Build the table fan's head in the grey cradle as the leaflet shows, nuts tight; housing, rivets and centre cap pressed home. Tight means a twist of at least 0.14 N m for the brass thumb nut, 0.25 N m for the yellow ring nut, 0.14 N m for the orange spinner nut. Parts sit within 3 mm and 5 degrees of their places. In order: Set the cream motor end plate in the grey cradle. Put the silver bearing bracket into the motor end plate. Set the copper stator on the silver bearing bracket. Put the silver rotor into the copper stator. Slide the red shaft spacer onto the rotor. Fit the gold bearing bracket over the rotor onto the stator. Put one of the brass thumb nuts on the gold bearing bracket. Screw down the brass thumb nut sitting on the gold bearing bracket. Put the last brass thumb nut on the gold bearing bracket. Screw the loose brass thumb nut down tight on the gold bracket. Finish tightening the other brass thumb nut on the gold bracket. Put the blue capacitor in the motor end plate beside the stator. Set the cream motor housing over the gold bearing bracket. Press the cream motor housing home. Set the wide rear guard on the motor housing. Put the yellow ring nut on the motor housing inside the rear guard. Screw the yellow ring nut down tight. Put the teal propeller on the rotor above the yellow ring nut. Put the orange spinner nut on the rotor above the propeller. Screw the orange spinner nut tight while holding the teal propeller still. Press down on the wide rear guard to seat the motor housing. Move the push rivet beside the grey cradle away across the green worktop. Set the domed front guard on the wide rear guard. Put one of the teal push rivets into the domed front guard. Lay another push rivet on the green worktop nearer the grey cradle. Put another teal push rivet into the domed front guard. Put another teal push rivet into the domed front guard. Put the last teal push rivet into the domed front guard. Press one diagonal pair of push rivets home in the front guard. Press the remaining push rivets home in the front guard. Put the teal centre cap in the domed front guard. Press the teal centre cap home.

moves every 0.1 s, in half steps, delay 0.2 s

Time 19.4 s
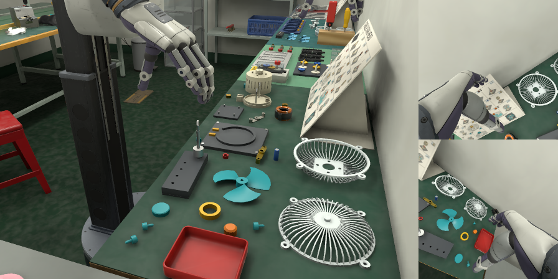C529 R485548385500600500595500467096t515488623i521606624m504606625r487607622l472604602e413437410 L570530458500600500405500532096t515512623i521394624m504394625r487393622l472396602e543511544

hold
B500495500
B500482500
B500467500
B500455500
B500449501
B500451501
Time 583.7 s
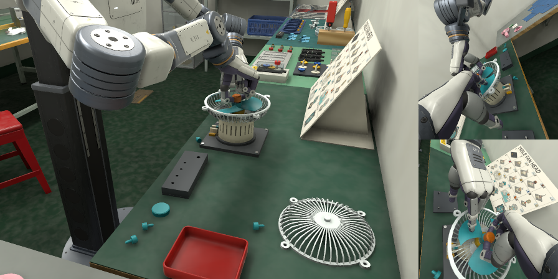C529 R519585457500600499590500545009t517529606i518561607m507545563r490542556l478542551e463536370 L513587480500596472502528596062t515506625i516401626m506457574r490459566l479461560e493556594

R500504498500596500500 Li500504501
R500504498500590500500e538544577
R500504498498582500500
R500504498498568500500e546496554 Li500504500
R500500498498542500500e541472528
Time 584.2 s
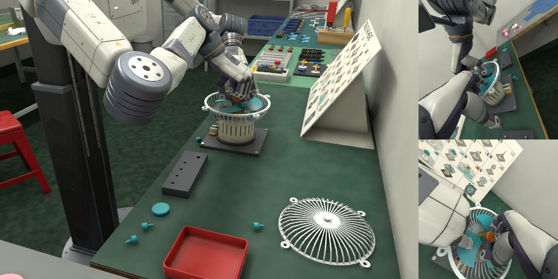C529 R518585457500600501594500465009t517529606i518561607m507545563r490543556l478542551e471549386 L513587480500596472502528596062t515506625i516401626m506457574r490459566l479461560e493556594

R502498496t500501499i500496499
R502498498t500500499i500499500
Rt500499500i500501500 Li499505501
Rt499497500i500503500
Rt499494501i499506499m500500501 Li499506502
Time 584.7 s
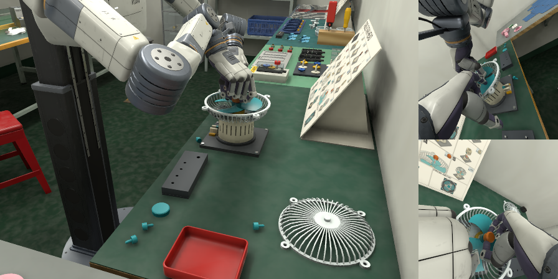C529 R518585457500600499578499437010t517528606i518561608m507545563r490543556l478542551e478547393 L513587480500596472502528596062t515506625i516400625m506457574r490459566l479461560e493556594

Rt500494501i499508499m500499505r500499502l500498504
Rt500498500i499506500m500498507r500498506l500499503
Rt501501499i500502500m500498508r500498504l501498506
Rm499500506r500498506l501499504
Rm499501505r500499505l501499504
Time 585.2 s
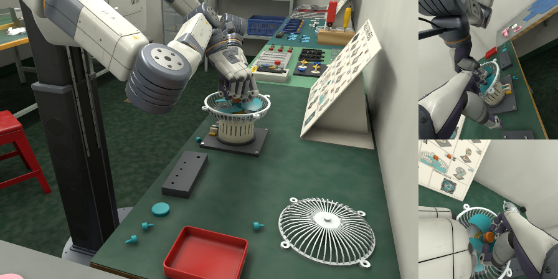C529 R518584457500600499578499437020t517522607i517570607m507544567r490542558l478540554e478547393 L513587480500596472502528596062t515506625i515401626m506457574r490459566l479461560e493556594

Rt500501500
Rl500500502
Rr500500501
Rr500500501
hold
hold
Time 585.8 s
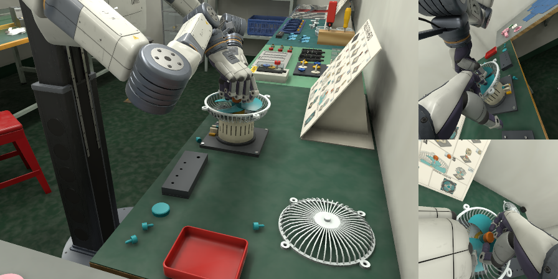C529 R518584457500600499578499437017t517525606i517569607m506544574r490540566l479539560e478547393 L513587480500596472502528596062t515506625i515401626m506457574r490459566l479461560e493556594

R504502498
Li500505501
hold
Li500505500
hold
L502512500
R502500498500474500500
R502500498500436500500e480462440
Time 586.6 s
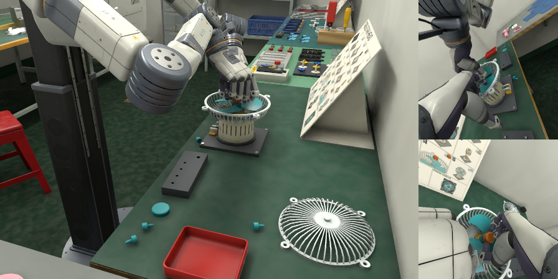C529 R519584456500600499578499437017t517525606i517569607m506544574r490540566l479539560e478547393 L513587480500596472502528596062t515506625i515401625m506457574r490459566l479461560e493556594

R502500498500406500500 Li499506502
R500500498500396502500
R500500498500394502500e450442417
R500500498500392502500 L504514500
R500500498502396502500
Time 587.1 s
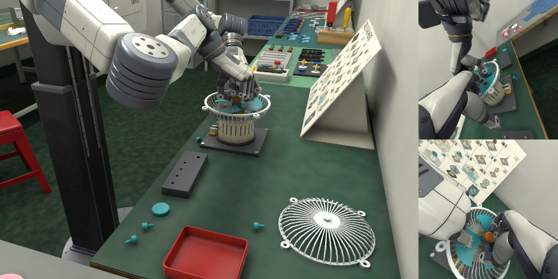C529 R519584456500600499599500488017t517524606i517569607m506544574r490540566l479539560e472539379 L513587480500596472502528596062t515506625i515400625m506457574r490459566l479461560e493556594

R500502498502396502500e480430460
R504500498502404502500e502420478
R504500498502414502500
R506500497502422502500 Li500506502
R504500500502424500500
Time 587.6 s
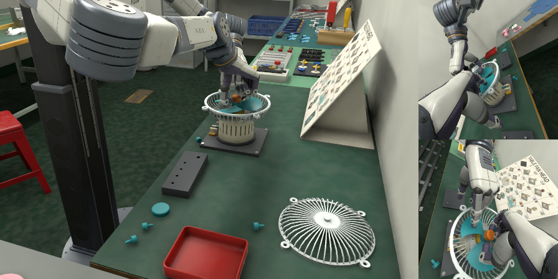C529 R518584456500600498570502571017t517524606i517569607m506544574r490540566l479539560e466522366 L513587480500596472502528596062t515506625i515400625m506457574r490459566l479461560e493556594

R504500500502424500500e518514516
R502502500502420502500
R502502498500410502500 Li500505501
R502500500500400502500 Li500504501
R502502500500396502500 Li500503500
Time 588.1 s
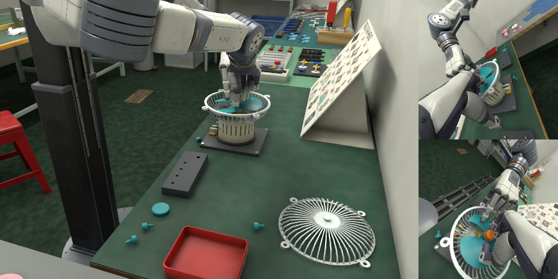C529 R518584456501600499510501599017t517524606i517569607m506544574r490540566l479539560e470519369 L513588480500596472502528596062t515506625i515401626m506457574r490459566l479461560e493556594

R502502502500402502500e559504569 Li500501500
R503502508500436502500 L502512500i500501499
R501500514 Li500500499
R501502510 Li500499499
Li500497498
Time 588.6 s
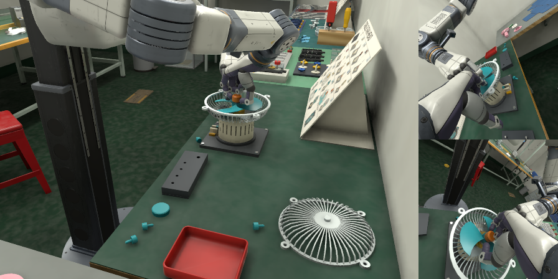C529 R519584457500600500436500577017t517524606i517569607m506544574r490540566l479539560e482522383 L513587480500596472502528596061t515506625i515402626m506457574r490459566l479461560e493556594

Li500495497
Rt500505500i500495500 Li500493497
Li499495497
Ri500496501 Li500498498
Rt500498500i500496501 L502510496i499499499
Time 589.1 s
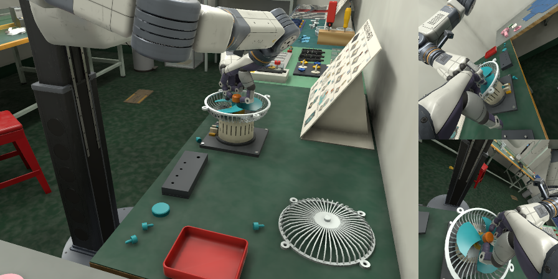C529 R518584458500600500434500576015t517525606i518567607m506544574r490540566l479539560e483523385 L513588480500596472502528596063t515506625i515399624m506457574r490459566l479461560e493556594

Ri500496501 L502512496i499501500
Rt500500499i499500500 Li499504501
Rt501505498i500500499m500500498r500500498l500500498 Li500505502
Rt501507498i500499498m501500497r500500497l501500497 Li500505502
L504512498i500505502
